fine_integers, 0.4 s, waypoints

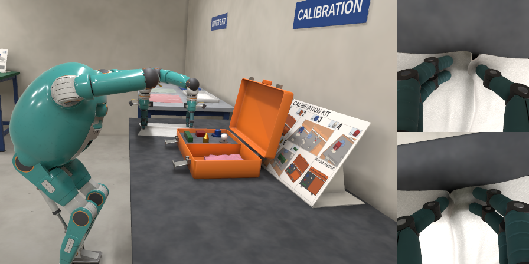R 333 169 18, -1 2 -100, -13 99 2, 30, tips 0 -29 146, 12 21 147, -12 16 147. L 585 206 18, 0 1 -100, 15 -99 -1, 33, tips 0 27 146, 12 -22 147, -12 -24 147. Base. Camera 609 -1529 441, 1 97 -25, 100 0 7
33254,16876,1769,2105,-31299,-252,2990,0,-2852,14556,1152,2126,14742,-1151,1570,14680,58468,20573,1756,-31275,-2303,-29,3255,0,2685,14583,1151,-2155,14696,-1151,-2405,14698,0,0,0

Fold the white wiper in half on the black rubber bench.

33267,16763,1343,2097,-31273,-214,2476,0,-2798,14550,1151,1965,14642,-1151,825,14692,58505,20577,1270,-31284,-2299,2,0,0,122,13534,1152,-176,13920,-1151,-361,13987,-8,-6,-1
